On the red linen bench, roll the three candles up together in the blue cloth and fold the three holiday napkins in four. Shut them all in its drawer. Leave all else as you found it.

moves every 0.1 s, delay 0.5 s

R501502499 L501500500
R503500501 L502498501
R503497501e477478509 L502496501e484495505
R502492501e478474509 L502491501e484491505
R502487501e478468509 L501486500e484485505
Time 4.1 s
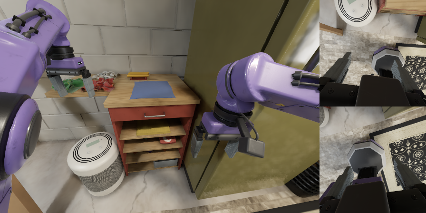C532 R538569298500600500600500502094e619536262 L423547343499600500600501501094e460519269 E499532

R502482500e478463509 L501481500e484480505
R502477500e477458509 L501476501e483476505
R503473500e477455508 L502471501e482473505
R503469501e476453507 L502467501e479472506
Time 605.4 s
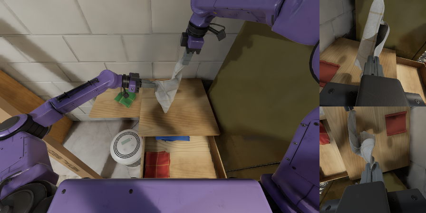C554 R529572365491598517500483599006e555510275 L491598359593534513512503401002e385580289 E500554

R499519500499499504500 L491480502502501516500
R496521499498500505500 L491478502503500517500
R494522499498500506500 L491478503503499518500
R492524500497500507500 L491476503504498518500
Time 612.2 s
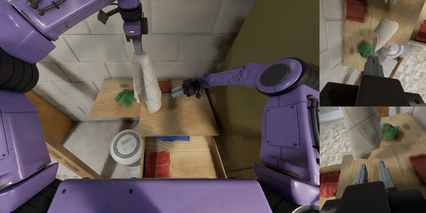C554 R518624366412547500500500600028e578545303 L477559364500598521501521402002e421529295 E500554

hold
hold
hold
hold
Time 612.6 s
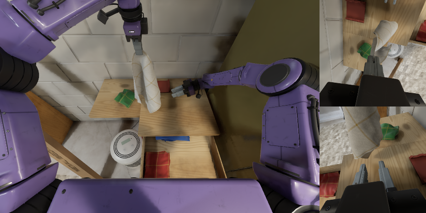C554 R518624366412547500500500600028e578545303 L477559364500598521501521402002e421529295 E500554

hold
hold
hold
hold
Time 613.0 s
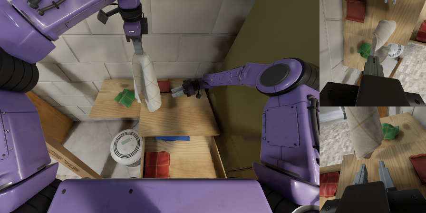C554 R518624366412547500500500600028e578545303 L477559364500598521501521402002e421529295 E500554

hold
hold
hold
hold
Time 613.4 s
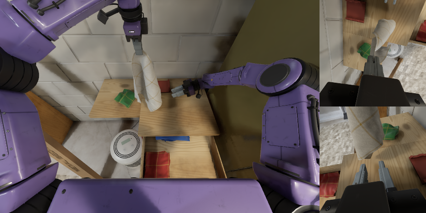C554 R518624366412547500500500600028e578545303 L477559364500598521501521402002e421529295 E500554

hold
hold
hold
hold
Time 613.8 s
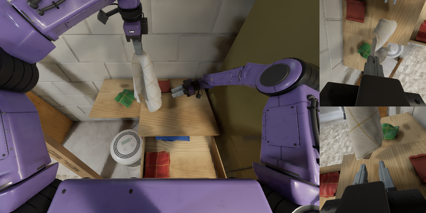C554 R518624366412547500500500600028e578545303 L477559364500598521501521402002e421529295 E500554

hold
L500499499500506502500
L500498499500513503500
L500498499500521505500e500507505
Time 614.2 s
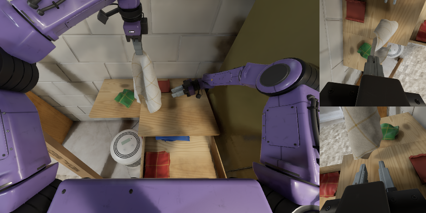C554 R518624366412547500500500600028e578545303 L477559364500598521501521402002e421529295 E500554

L500498500500526506500
L500498500500530506500
L500498500500533507500
L500499499500536508500
L500498499500538508500e499511507
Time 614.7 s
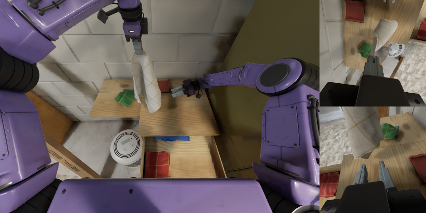C554 R518624366412547500500500600028e578544303 L477559364500598521492521403002e421530295 E500554

L500498499500540509500
L500498500500541509500
L500499500500541509500
L500498500500541509500e501512507
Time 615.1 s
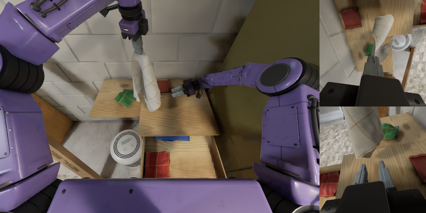C554 R518624366412547500500500600028e578544303 L477558364500598521457519412002e421532297 E500554

L500498499500539508500
L500498499500537508500
L500499500501534507500
L500499500501531507500
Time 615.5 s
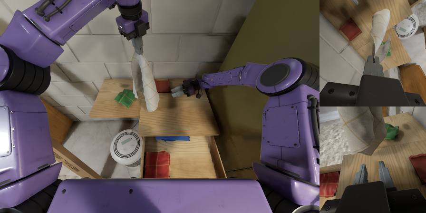C554 R518624366412547500500500600028e578544303 L477558364500598521424513437002e421535299 E500554

L500498500500526506500
L500498499500521505500
L501498499500514503500
hold
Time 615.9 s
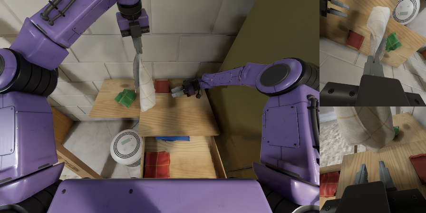C554 R518624366412547500500500600028e578545303 L477557364500598521403505478002e421539301 E500554

hold
hold
L500500500
hold
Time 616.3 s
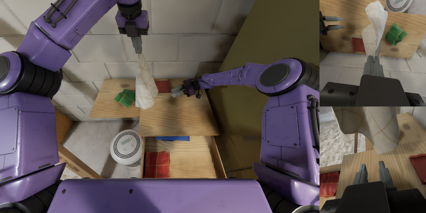C554 R518624366412547500500500600028e578544303 L477557364500598521401497513002e421541302 E500554

hold
hold
hold
hold
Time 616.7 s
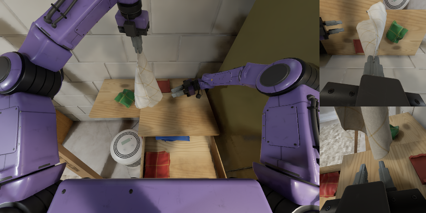C554 R518624366412547500500500600028e578544303 L477557364500598521401496517002e421541302 E500554

hold
hold
hold
hold
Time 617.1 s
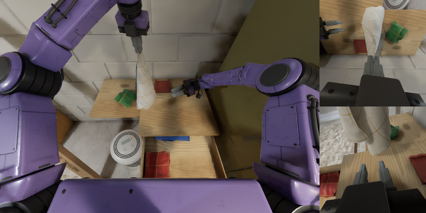C554 R518624366412547500500500600028e578544303 L477557364500598521401496516002e421541302 E500554

hold
hold
hold
hold
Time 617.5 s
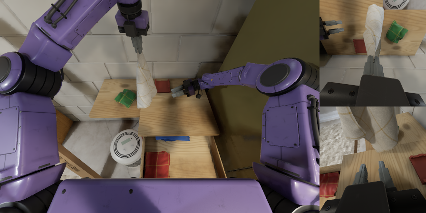C554 R518624366412547500500500600028e578544303 L477557364500598521401496516002e421541302 E500554

hold
hold
hold
hold
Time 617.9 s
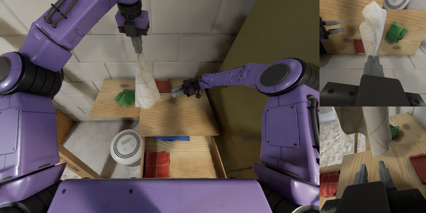C554 R518624366412547500500500600028e578544303 L477557364500598521401496516002e421541302 E500554

hold
hold
hold
hold
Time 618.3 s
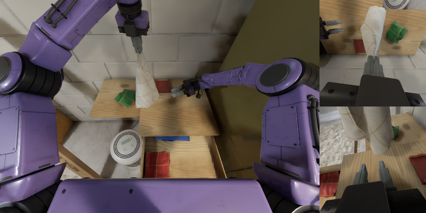C554 R518624366412547500500500600028e578544303 L477557364500598521401496516002e421541302 E500554

hold
hold
hold
hold
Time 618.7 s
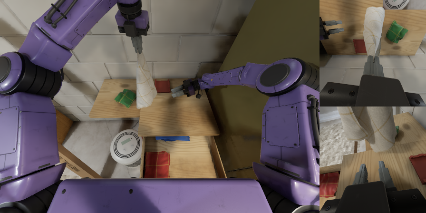C554 R518624366412547500500500600028e578544303 L477557364500598521401496516002e421541302 E500554

hold
hold
hold
hold
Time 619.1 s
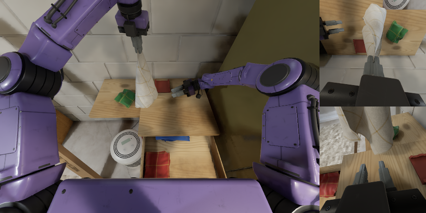C554 R518624366412547500500500600028e578544303 L477557364500598521401496516002e421541302 E500554

hold
hold
hold
hold
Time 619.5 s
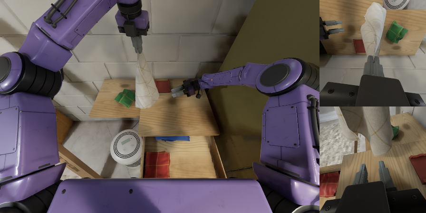C554 R518624366412547500500500600028e578544303 L477557364500598521401496516002e421541302 E500554

hold
hold
hold
hold
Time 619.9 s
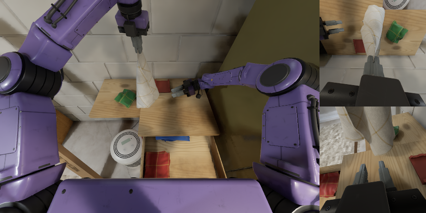C554 R518624366412547500500500600028e578544303 L477557364500598521401496516002e421541302 E500554

hold
hold
hold
hold
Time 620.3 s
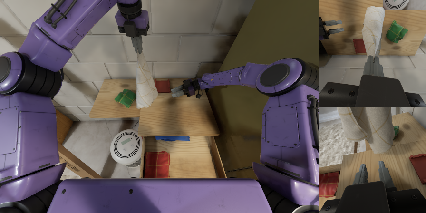C554 R518624366412547500500500600028e578544303 L477557364500598521401496516002e421541302 E500554

hold
hold
hold
hold
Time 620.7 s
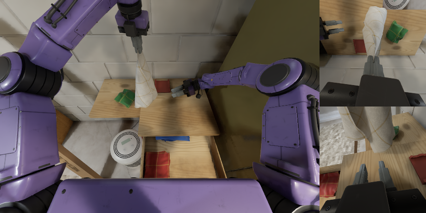C554 R518624366412547500500500600028e578544303 L477557364500598521401496516002e421541302 E500554

hold
hold
hold
hold
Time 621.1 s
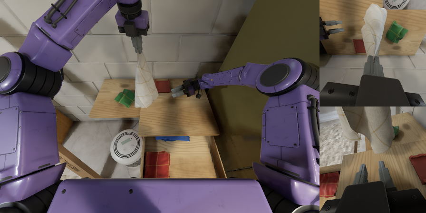C554 R518624366412547500500500600028e578544303 L477557364500598521401496516002e421541302 E500554

hold
hold
hold
hold
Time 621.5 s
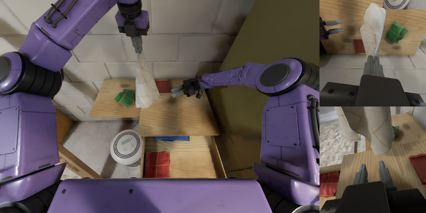C554 R518624366412547500500500600028e578544303 L477557364500598521401496516002e421541302 E500554

hold
hold
hold
hold
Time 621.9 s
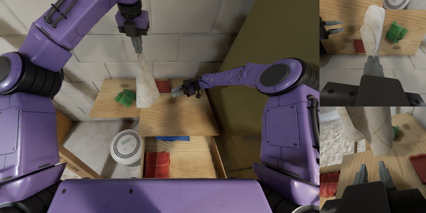C554 R518624366412547500500500600028e578544303 L477557364500598521401496516002e421541302 E500554

hold
hold
hold
hold
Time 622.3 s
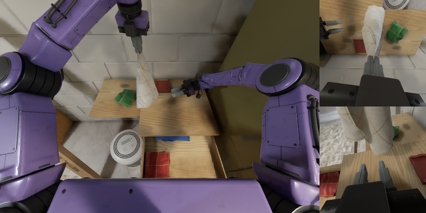C554 R518624366412547500500500600028e578544303 L477557364500598521401496516002e421541302 E500554

hold
hold
hold
hold
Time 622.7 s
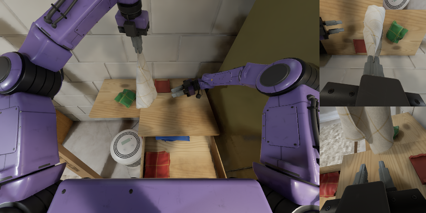C554 R518624366412547500500500600028e578544303 L477557364500598521401496516002e421541302 E500554

hold
hold
hold
hold
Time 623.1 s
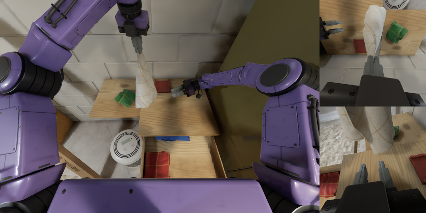C554 R518624366412547500500500600028e578544303 L477557364500598521401496516002e421541302 E500554

hold
hold
hold
hold
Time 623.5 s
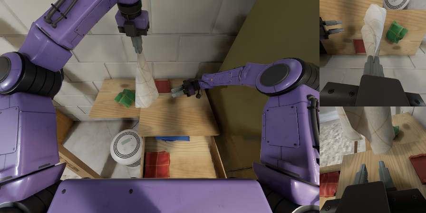C554 R518624366412547500500500600028e578544303 L477557364500598521401496516002e421541302 E500554

hold
hold
hold
hold
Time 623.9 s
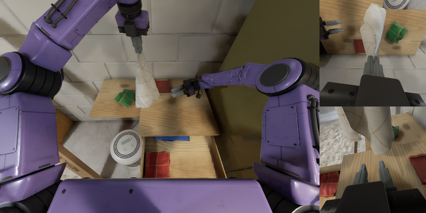C554 R518624366412547500500500600028e578544303 L477557364500598521401496516002e421541302 E500554

hold
hold
hold
hold
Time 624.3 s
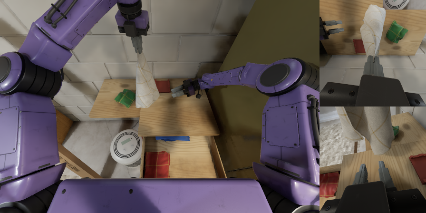C554 R518624366412547500500500600028e578544303 L477557364500598521401496516002e421541302 E500554

hold
hold
hold
hold
